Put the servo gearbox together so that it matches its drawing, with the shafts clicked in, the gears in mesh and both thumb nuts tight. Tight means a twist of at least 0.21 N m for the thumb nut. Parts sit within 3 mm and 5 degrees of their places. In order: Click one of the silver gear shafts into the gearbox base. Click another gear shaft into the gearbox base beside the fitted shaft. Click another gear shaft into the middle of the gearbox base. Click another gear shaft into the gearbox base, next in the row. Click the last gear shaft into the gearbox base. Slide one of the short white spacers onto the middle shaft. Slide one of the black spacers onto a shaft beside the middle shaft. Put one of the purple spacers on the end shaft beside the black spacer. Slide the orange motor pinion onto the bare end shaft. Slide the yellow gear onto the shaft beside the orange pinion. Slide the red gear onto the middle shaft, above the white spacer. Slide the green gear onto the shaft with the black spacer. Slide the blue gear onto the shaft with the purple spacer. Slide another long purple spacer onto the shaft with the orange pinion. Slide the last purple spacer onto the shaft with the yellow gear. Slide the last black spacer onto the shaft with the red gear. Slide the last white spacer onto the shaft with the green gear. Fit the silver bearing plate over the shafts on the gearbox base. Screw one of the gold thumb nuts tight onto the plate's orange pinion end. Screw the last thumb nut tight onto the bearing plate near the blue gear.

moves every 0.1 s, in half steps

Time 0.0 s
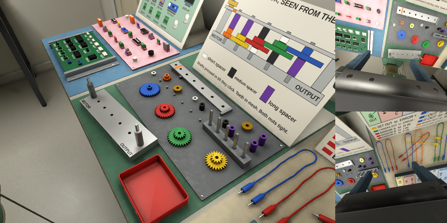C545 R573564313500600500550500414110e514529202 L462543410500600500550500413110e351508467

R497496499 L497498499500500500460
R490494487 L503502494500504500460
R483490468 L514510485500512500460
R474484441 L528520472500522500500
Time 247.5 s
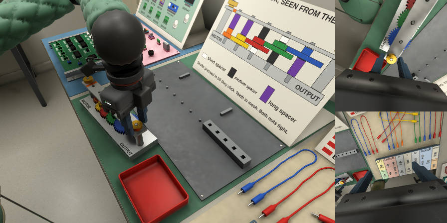C545 R555555271500600500550500413110e498540167 L477602343500600500557500582037e423557456

L497498502500454500500
L497498502500406500500e496478498
L497496499499392498500
L497496499499390498500e495472496
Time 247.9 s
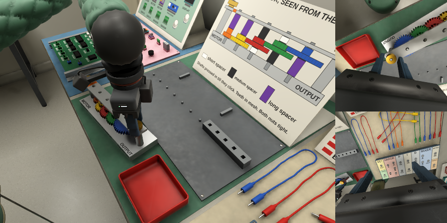C545 R555555271500600500550500413110e498540167 L477603343500600500506500600037e421552456

L498496501500390500500
L497496502500392500500e498472492
L497498502500390500500e494468494
L497498502500390500500
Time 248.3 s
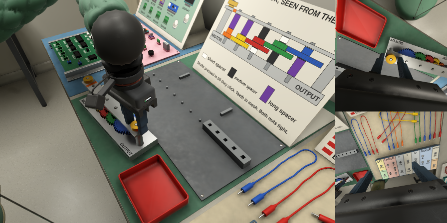C545 R555555271500600500550500413110e498540167 L477603343500600500423500563037e419544455

L497496499500392500500e496470493
L497496499500390500500
L497496499499388498500e494464490
L498498501499390498500
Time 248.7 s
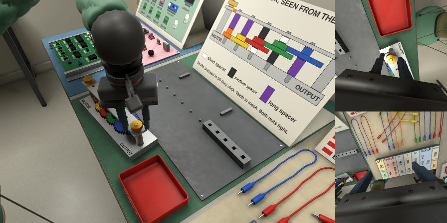C545 R555555271500600500550500413110e498540167 L477602343500600500401501485037e417536454

L497496502500390500500e495464487
L497496499500392500500
L497496499500390500500e496460481
L497498499498390501500
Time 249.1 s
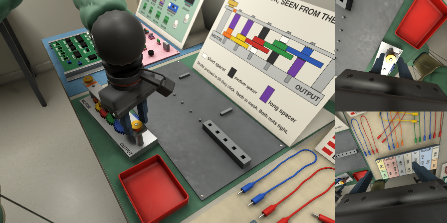C545 R555555271500600500550500413110e498540167 L477602343500600501445500417037e415526451

L497496502500390500500e493460481
L497498502500392500500
L498496501499392498500e493456476
L498496501500390500500
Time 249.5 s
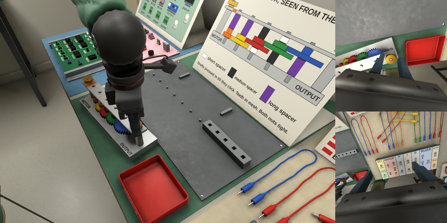C545 R555555271500600500550500413110e498540167 L477602343500600500524500403037e411516447

L497496499500388500500e493452472
L497498499500396500500
L497496502500426500500e496468477
L497496502499456498500
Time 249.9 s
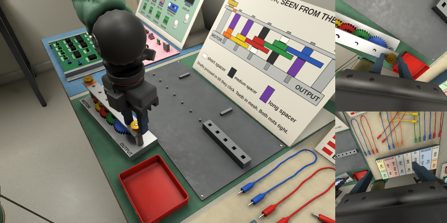C545 R555555271500600500550500413110e498540167 L477602343499600500579501438037e408505441

L498498501499480498500
L498498501500494500500
hold
L497496499500500500463
hold
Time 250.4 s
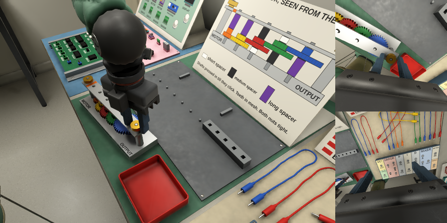C545 R555555271500600500550500413110e498540167 L477602343499600500582501443037e408504440

hold
hold
hold
hold
hold
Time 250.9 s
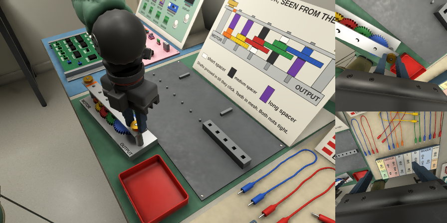C545 R555555271500600500550500413110e498540167 L477602343499600500582501443025e408504440

hold
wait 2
L498498501500544500500
L498498501500586500500e522552526
L498498501499598498500
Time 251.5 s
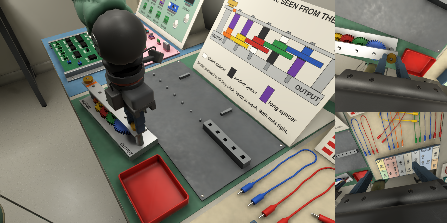C545 R555555271500600500550500413110e498540167 L477602343499600500553501415025e409509443

L497498499499600498500e523556523
L497498499500602500500
L497498499500600500500e523554519
L497498499500600500500
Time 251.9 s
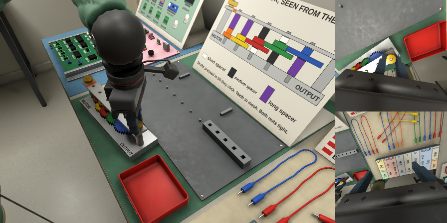C545 R555555272500600500550500414110e498540167 L477602343500600501480501402025e412519448

L497498499500600500500e521552516
L497498499498600501500
L497498499498600501500e519550512
L497498499498602501500
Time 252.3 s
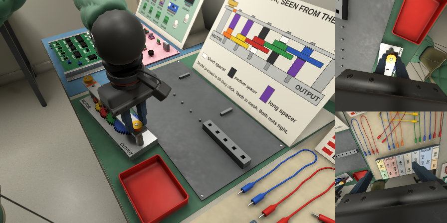C545 R555555271500600500550500414110e498540167 L477602343500600501418500443025e415528451

L497498499500602500500e518548510
L497498499500602500500
L497498499498602501500e517546509
L497498499498600501500
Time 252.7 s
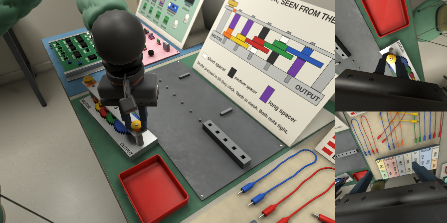C545 R555555271500600500550500414110e498540167 L477602343500600500401500516025e417537454

L497498499500600500500e516546507
L497498499500600500500e515544505
L495498499500594500500
L495498499500566500500e512528500
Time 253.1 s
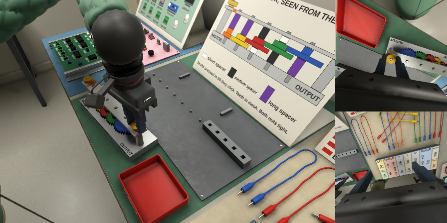C545 R555555271500600500550500413110e498540167 L477602343500600500435500576025e419545455

L496498500500534500512
L496498500500514500500
hold
hold
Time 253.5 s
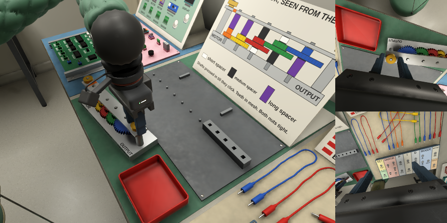C545 R555555271500600500550500413110e498540166 L477603343500600500444500583037e420546456

hold
hold
L497498499500462500500
L497498499500426500500e500480493
L497498499500412500500
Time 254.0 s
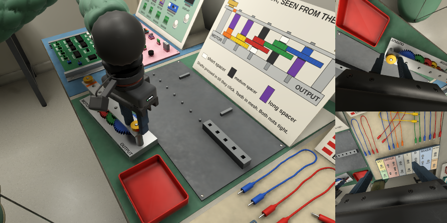C545 R555555271500600500550500413110e498540167 L477603343500600500423500564037e419544455

L496496500500416500500e497478495
L497496502500438500500
L498498501499460498500
L498498501500480500500
